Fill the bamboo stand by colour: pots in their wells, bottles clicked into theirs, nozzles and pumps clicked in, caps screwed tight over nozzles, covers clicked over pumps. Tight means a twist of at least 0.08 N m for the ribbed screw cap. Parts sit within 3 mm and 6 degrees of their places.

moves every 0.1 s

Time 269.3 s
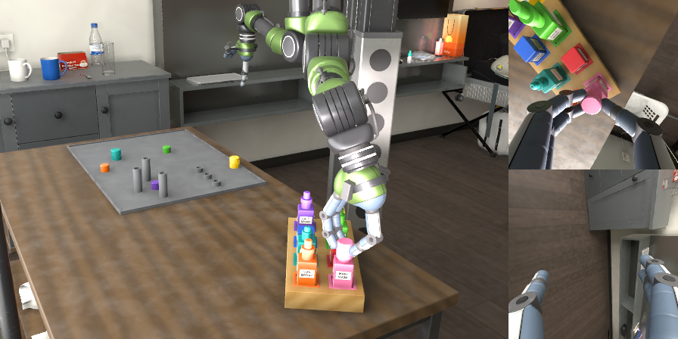C521 R483603794467577554459436566126t500425646i512574647m488574647e539566704 L544614462490599511562515423017t500517644i512483646m488483646e542550556

L500499500499549500500
L500499500499531500500
L501499501499515500500
hold
hold
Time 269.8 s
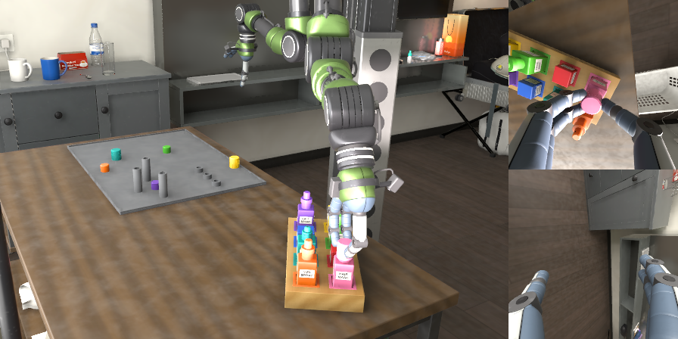C521 R483603794467577554459436566126t500425646i512574647m488574647e539566704 L544614462497599513521514403017t500517644i512483646m488483646e543552558

hold
Lt500486495i500512496m500512496
L500498501500498500500t500495499i500504499m500504499
L501498502500485500500t500501500i500499500m500499500
L501498502500470500500t500502500i500498500m500498500
L501498503500453500500t500503500i500497500m500497500
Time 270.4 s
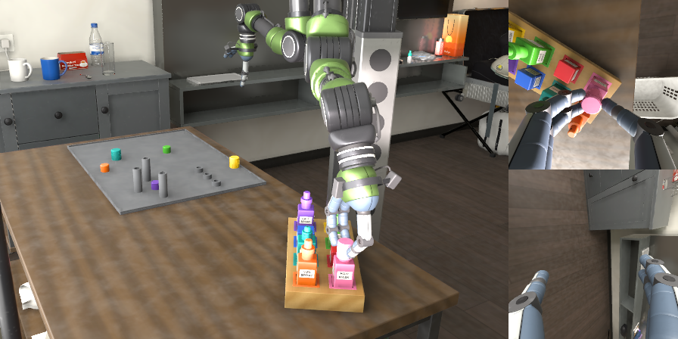C521 R483603794467577554459436566126t500425646i512574647m488574647e539566704 L544614462494599513542514410022t500520644i512480646m488481646e543552558

L501498502500442500500t500503500i500496500m500496500
L502499503500435500500t500505500i500495500m500495500
L502499502500433500500
L501499502500432500500t500503501m500497500
L501498502501432500500t500502501
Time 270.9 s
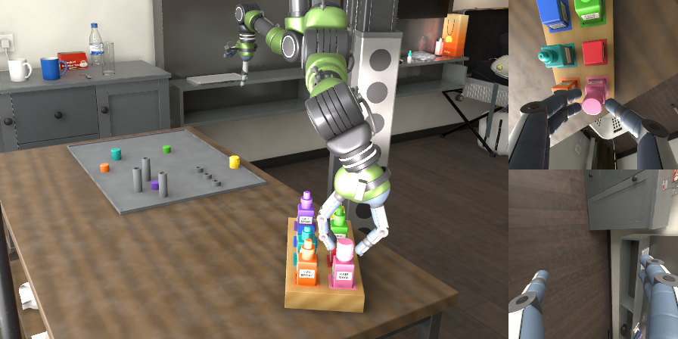C521 R483603794467577554459436566126t500425646i512574647m488574647e539566704 L544614463485599502598515485033t500526645i512475646m488475646e540547551

L501498502501433500500
L501498502501433500500
L500498502500433500500
L500498503501433500500
L500498503501433500500
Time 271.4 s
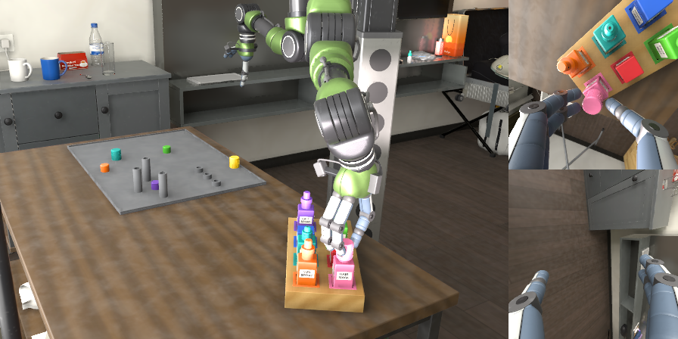C521 R483603794467577554459436566126t500425646i512574647m488574647e539566705 L543614463490599489563515576034t500527645i512475646m488475646e541538541

L500498502501433500500
L500498502501433500500
L499498501501433500500
L499498501500432500500
L499499501500432501500
